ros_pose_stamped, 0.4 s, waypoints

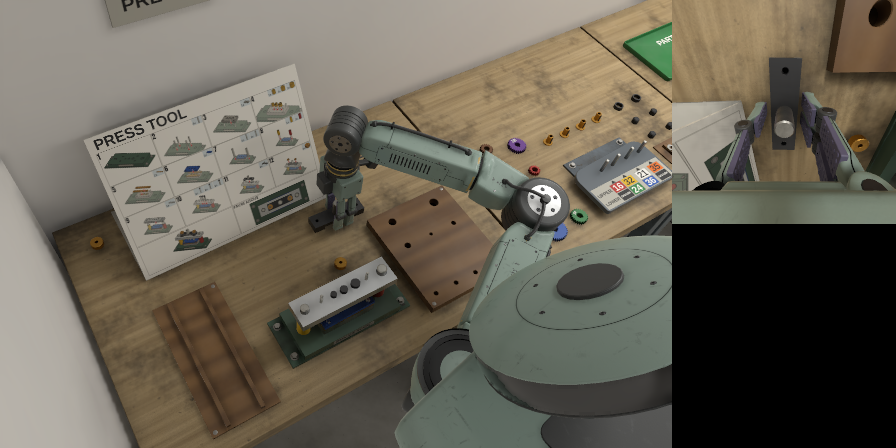R 672 -168 883, 0 0 -100, -98 18 0, 44. Base. Camera 135 382 1931, 40 -41 -82, -65 -76 6
pose: {position: {x: 0.6720, y: -0.1675, z: 0.8826}, orientation: {x: -0.639, y: 0.769, z: 0.001, w: 0.001}}
gripper: {position: 0.0437}
base: {forward: 0.0000, left: 0.0000, turn_left: 0.000}

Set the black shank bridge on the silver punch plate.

pose: {position: {x: 0.6720, y: -0.1677, z: 0.8828}, orientation: {x: -0.639, y: 0.769, z: 0.001, w: 0.001}}
gripper: {position: 0.0037}
base: {forward: -0.0005, left: -0.0001, turn_left: 0.000}
